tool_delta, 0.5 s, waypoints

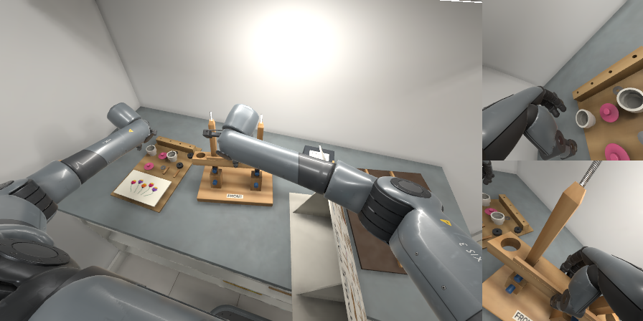R -16 528 469, -3 98 -19, 5 19 98, 37, tips 17 19 124, 26 73 125, 6 73 124, -15 73 121. L -410 586 616, -30 95 -5, 3 -4 -100, 56, tips 17 -11 123, 27 -83 124, 6 -83 125, -13 -40 66. Base. Head 17 49. Camera 684, 0 75 66, 100 0 0

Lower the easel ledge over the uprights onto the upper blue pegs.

R500500519500500500486t506548479i498471490m500484495r500493499 L500500500500500500501t500500500i500500500m500500500r500500500 B500500500 E500500
